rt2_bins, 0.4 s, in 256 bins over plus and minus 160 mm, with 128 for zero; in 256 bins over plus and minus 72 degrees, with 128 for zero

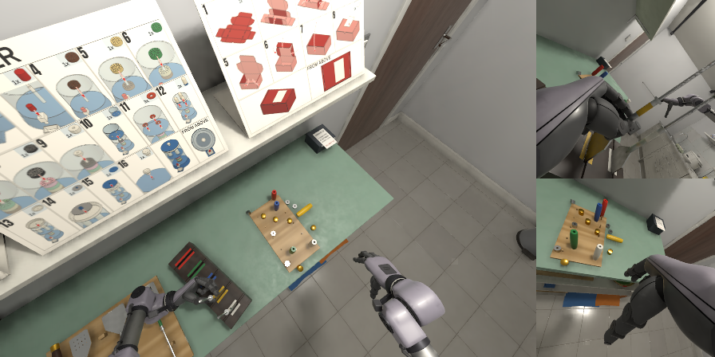R 195 -337 214, -21 0 -98, 98 3 -21, 96, tips 15 -12 123, 26 105 124, 5 106 125, -16 106 122, -40 102 103. L 190 189 160, -40 -92 1, -92 40 -3, 5, tips 15 -37 124, 21 -56 126, 5 -56 125, -12 -43 55, -28 -40 51. Base. Camera 222 -7 992, 44 -5 -90, -11 -99 0

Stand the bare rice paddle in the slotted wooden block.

0 128 128 128 128 128 128 0 128 128 128 128 128 128 128 128 128 128 128 128 128 128 128 129 128 113 128 128 128 255 128 128 128 128 128 128 128 128 128 128 128 128 128 128 128 128 128 128
